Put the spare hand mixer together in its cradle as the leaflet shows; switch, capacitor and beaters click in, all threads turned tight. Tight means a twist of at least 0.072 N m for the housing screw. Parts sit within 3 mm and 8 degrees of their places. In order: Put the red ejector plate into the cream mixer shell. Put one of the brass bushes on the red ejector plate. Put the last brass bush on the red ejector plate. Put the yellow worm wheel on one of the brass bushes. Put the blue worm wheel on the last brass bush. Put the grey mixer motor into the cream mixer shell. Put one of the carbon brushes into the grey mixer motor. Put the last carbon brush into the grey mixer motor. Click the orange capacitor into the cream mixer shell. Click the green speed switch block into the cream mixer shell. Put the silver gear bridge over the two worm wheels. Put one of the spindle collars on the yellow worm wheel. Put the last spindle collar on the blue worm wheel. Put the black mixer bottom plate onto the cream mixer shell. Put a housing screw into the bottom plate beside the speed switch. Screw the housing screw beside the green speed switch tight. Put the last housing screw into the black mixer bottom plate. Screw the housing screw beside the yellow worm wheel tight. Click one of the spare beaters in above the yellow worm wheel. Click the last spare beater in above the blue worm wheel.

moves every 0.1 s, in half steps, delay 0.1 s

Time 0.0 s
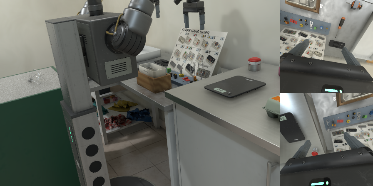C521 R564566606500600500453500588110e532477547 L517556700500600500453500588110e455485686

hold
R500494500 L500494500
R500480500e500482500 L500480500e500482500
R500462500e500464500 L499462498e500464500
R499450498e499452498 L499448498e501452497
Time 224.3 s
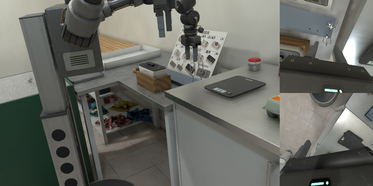C521 R522551510500600500530500595110e494469453 L559606607499600500547500412051e514517643

hold
hold
L500500500
hold
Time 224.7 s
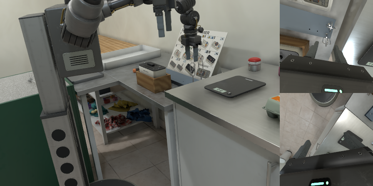C521 R521551510500600500530500595110e494469453 L559606607500600500548500412051e514516643

hold
L500500500
hold
L500500500
hold
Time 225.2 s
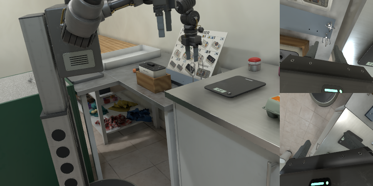C521 R521551510500600500530500595110e494469453 L560606607500600500548500412051e514516642

hold
L500520500
L500542500498500501500
L500554500
L500552500
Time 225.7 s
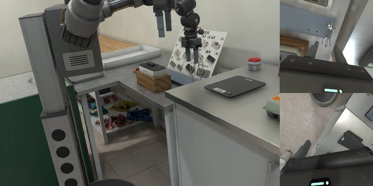C521 R521551510500600500530500595110e494469453 L559610606500600500548500412051e514519642

L500548500
L499542498
L499526498500500500500
hold
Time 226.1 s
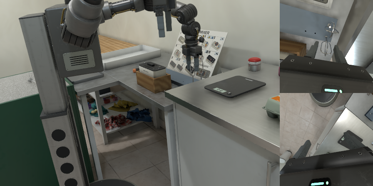C521 R521551510500600500530500595110e494469453 L560620606500600499548500412051e515526642

hold
L501500502500500500460
L501500502500500500460
L500500500500500500460
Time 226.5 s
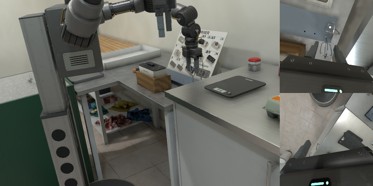C521 R521551510500600500530500595110e494469453 L560622606500600500548500412051e516527642

L500500500500500500460
L500500500500500500466
hold
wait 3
L498466501
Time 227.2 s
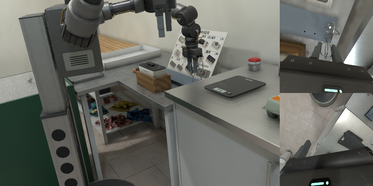C521 R521551510500600500530500595110e494469453 L560622606500600500548500412033e516527642

L498434501
L492416501
L478418505
L458422513
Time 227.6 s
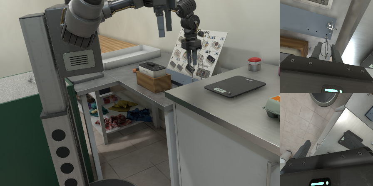C521 R521551510500600500530500595110e494469453 L559609607500600500548500412033e514520643

L437430521e467432552
L420436526e459426558
L410444528e456438561
L406452528e456456566
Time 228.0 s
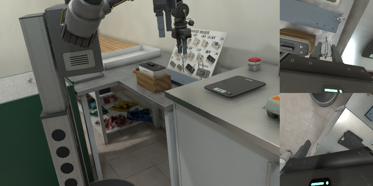C521 R521551510500600500530500595110e494469453 L546595611500600500548500412033e508507653

L406460528e457466563
L403470531e456472561
L401478532
L402484529
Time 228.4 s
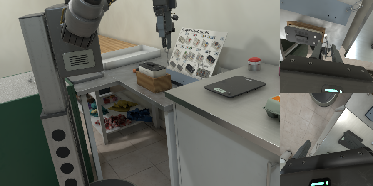C521 R521551510500600500530500595110e494469453 L526587617500600500548500412033e499499667

L407492527
L433510521
L463526511
L486524503
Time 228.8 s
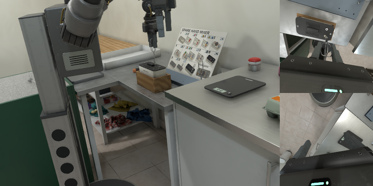C521 R521551510500600500530500595110e494469453 L510587622500600499548499412033e491497677

hold
hold
hold
hold
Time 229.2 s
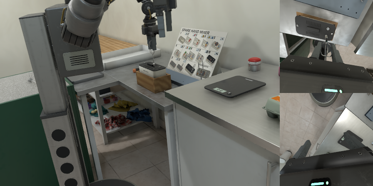C521 R521551510500600500530500595110e494469453 L509589622499600500548500412033e492499677

hold
hold
L502502499
L500504500500498500500
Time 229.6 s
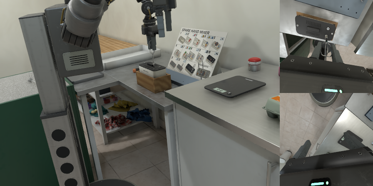C521 R521551510500600500530500595110e494469453 L509589622500600500548500412033e492499677

L498506501
L498510501
L500512500
L500510500
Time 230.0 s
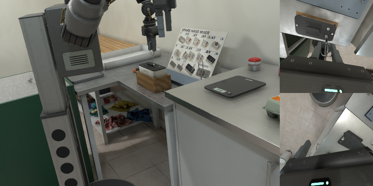C521 R521551510500600500530500595110e494469453 L509591622500600500548500412033e492500677

hold
hold
hold
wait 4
L499502503
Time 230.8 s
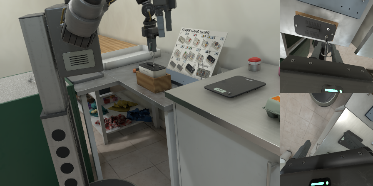C521 R521551510500600500530500595110e494469453 L509592622500600499548500412033e493501677

L499506503
L498512501
L500514500
L500518500
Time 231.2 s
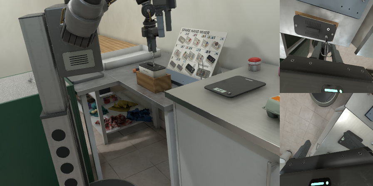C521 R521551510500600500530500595110e494469453 L509592622500600499548499412033e493502678

L501522502
L501520502
L499520503
L498524501e506510498
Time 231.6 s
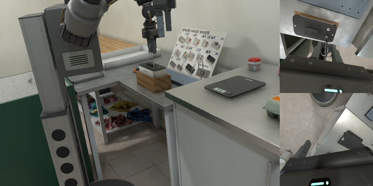C521 R521551510500600500530500595110e495469453 L509594622500600500548500412033e494503678

L499528503
L501532502
L501536502
L501534502
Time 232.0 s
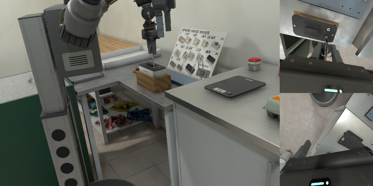C521 R521551509500600500530500595110e494469453 L509595622500600500548500412033e494503677

L503502503500500500500
hold
hold
R500500500
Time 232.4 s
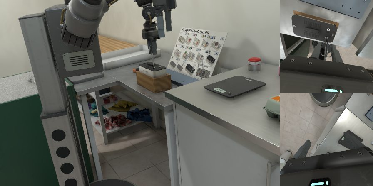C521 R521551510500600500530500595110e494469453 L509595622499600499548500412033e494503677

hold
L501502502501500497510
L501502502502500499505
L503502501
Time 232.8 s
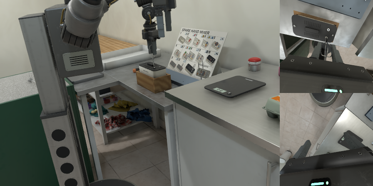C521 R521551510500600500530500595110e494469453 L509595622500600499548500412037e494503677

hold
L499490498
L497462499
L500438500
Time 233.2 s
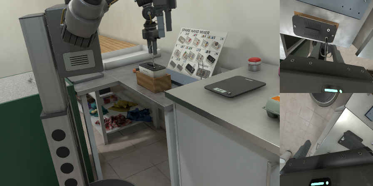C521 R521551510500600500530500595110e494469453 L509594622500600500548500412038e494503677

L500428500
L506430500e470446495
L526438496e473440483
L551458492500500500513e492458471
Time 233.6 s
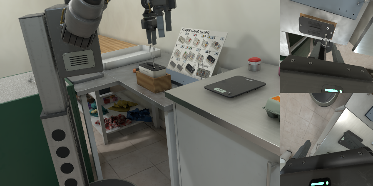C521 R521551510500600500530500595110e494469453 L510580622500600500548500412038e489493677

L576498486e525496462
L593534485e549526456
L602554486e558540452
L602556486e557542449
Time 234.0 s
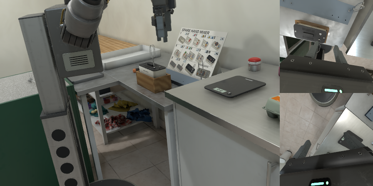C521 R521551510500600500530500595110e494469453 L526581620500600500548500412051e492491670

L598556486
L598554486
L596554486501502497500
L600554485
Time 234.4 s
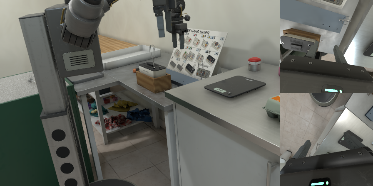C521 R521551510500600500530500595110e494469453 L547591617499600500548500412051e503499658

L600556485
L593554485
L579550487
L559540491
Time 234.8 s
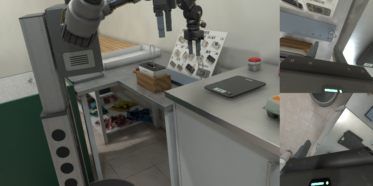C521 R521551510500600500530500595110e494469453 L566602614500600500547500412051e512511642

L530522494
hold
hold
hold
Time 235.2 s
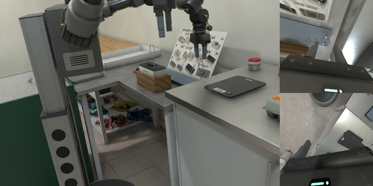C521 R521551510500600500530500595110e494469453 L572606613500600500547500412051e515517634

hold
L501522502
L501544502
L499554503
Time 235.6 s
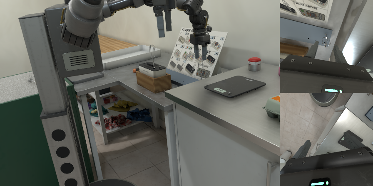C521 R521551510500600500530500595110e494469453 L572609613500600500548500412051e515518634

L500552500498500501500
L500548500
L500544500
L500526500
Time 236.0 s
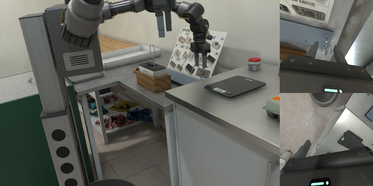C521 R521551510500600500530500595110e494469453 L572619613500600500547500412051e517526634

hold
hold
L498498501500500500460
L500500500500500500460
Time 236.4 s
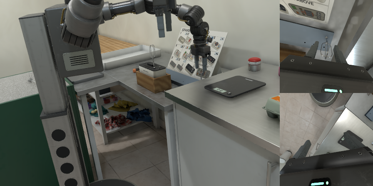C521 R521551510500600500530500595110e494469453 L572622613500600500547500412051e517528634

L500500500500500500460
L500500500500500500465
hold
hold
L500468500
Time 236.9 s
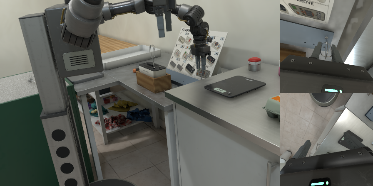C521 R521551510500600500530500595110e494469453 L572622613500600500547500412033e517528634

L497434499
L484416502
L463422509
L440430516
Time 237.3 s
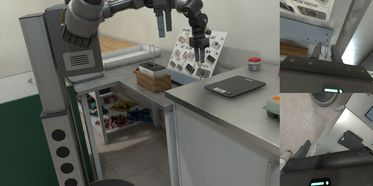C521 R521551510500600500530500595110e494469453 L570609613500600500547500412033e515521636

L420438520
L408444523
L404446524
L404448524
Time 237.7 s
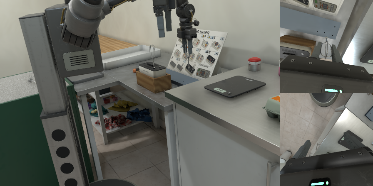C521 R521551510500600500530500595110e494469453 L553597618501600500547499412033e509508652

L405448522
L405448522e447450556
L404450524e442442548
L406458524e444452547
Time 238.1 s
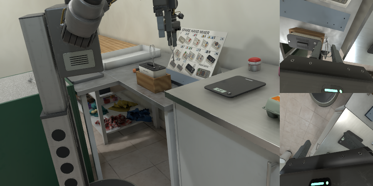C521 R521551510500600500530500595110e494469453 L534586622501600500547500412033e499499667

L410468522e449470545
L433498517
L461528510
L484546504
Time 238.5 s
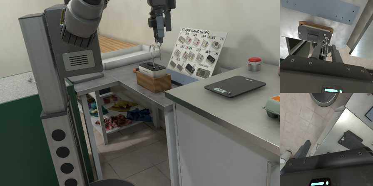C521 R521551510500600500530500595110e494469453 L518582626501600500547499412033e488492676

L496546502
L500528500500502500500
hold
hold
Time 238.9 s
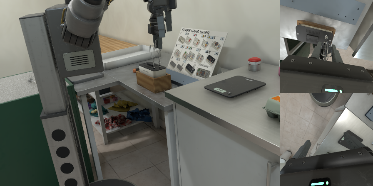C521 R522551510500600500530500595110e494469453 L518590627500600500547500412033e491498677

hold
hold
hold
L500502500
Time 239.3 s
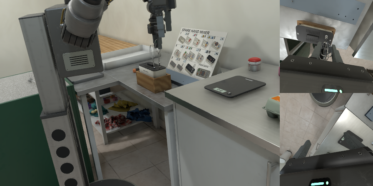C521 R521551510500600500530500595110e494469453 L517590627500600500547500412033e491498677

L500504500502500499500
L500508500
L500512500
L500510500
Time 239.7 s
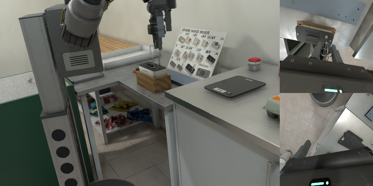C521 R521551510500600500530500595110e494469453 L517591627500600501547500412033e491498677

hold
hold
hold
hold
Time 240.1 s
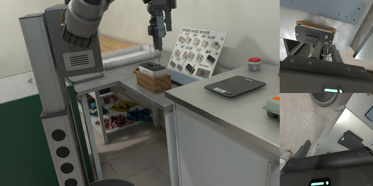C521 R521551510500600500530500595110e494469453 L517592627500600501547500412033e492499677

L499502498
L500506500
L500510500
L500514500
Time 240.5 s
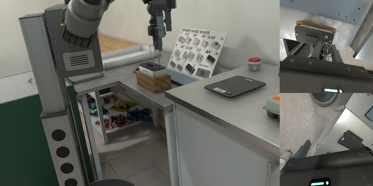C521 R521551510500600500530500595110e494469453 L517592627500600501547501412033e492499677

L500518500
L500520500
L501520502
L501520502
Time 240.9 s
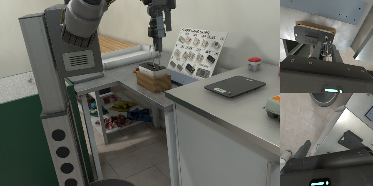C521 R521551510500600500530500595110e494469453 L517594626500600501547501412033e493500677

L498524501
L501528502
L501532502
L502536504
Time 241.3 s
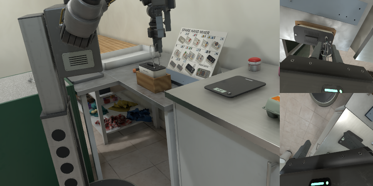C521 R521551509501600500530500595110e494469453 L517595626501600501547501412033e493501677

L501532502
L503502503500500500500
hold
hold
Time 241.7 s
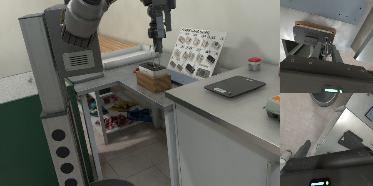C521 R521551510500600500530500595110e494469453 L518595626500600501547501412033e494502677

hold
hold
L500500500500500500500
hold
hold
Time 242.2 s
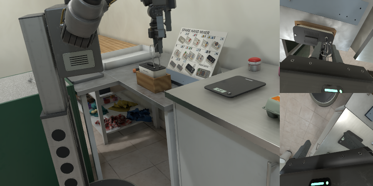C521 R521551510500600500530500595110e494469453 L518595627500600501547501412033e494502677

hold
L500500500500500500510
L500500500500500500505
hold
R500502500
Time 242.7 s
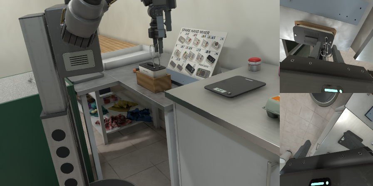C521 R521551510500600500530500595110e494469453 L518595627500600501547501412043e494502677

L500488500
L500454500501500497500
L500422500
L497406499
